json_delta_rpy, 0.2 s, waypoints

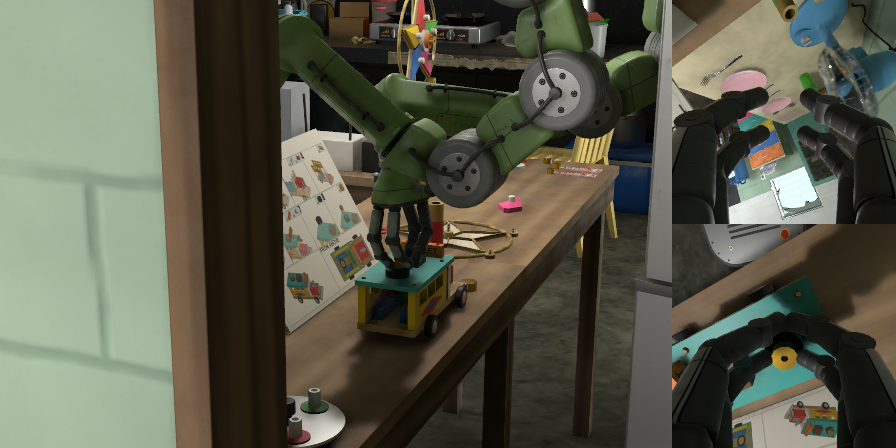R 354 83 138, -11 2 -99, 18 98 0, 0, tips 19 -5 146, 18 8 146, -18 18 147, -18 -18 146. L 574 340 322, 68 20 -71, 13 92 38, 25, tips 18 20 147, 18 -21 147, -18 -20 146, -18 20 147. Base. Camera -640 1465 677, 61 -74 -27, -77 -63 -1

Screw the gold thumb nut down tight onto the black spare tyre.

{"right": {"position": {"x": 3.3, "y": 7.4, "z": 0.4}, "rotation": {"roll": 0.4, "pitch": 0.1, "yaw": -28.0}, "thumb": {"thumb_x": 0.0, "thumb_y": 2.1, "thumb_z": -0.9}, "index": {"index_x": 0.0, "index_y": -3.3, "index_z": -1.0}, "middle": {"middle_x": 0.0, "middle_y": -5.5, "middle_z": -1.6}, "ring": {"ring_x": 0.0, "ring_y": 4.9, "ring_z": -1.5}}, "left": {"position": {"x": -0.1, "y": 0.0, "z": 0.1}, "thumb": {"thumb_x": 0.0, "thumb_y": 0.4, "thumb_z": -0.5}, "index": {"index_x": 0.0, "index_y": -0.6, "index_z": 0.1}, "middle": {"middle_x": 0.0, "middle_y": 0.8, "middle_z": 0.0}, "ring": {"ring_x": 0.0, "ring_y": 0.0, "ring_z": 0.3}}, "base": {"forward": -0.1, "left": -0.1, "turn_left": 0.0}}
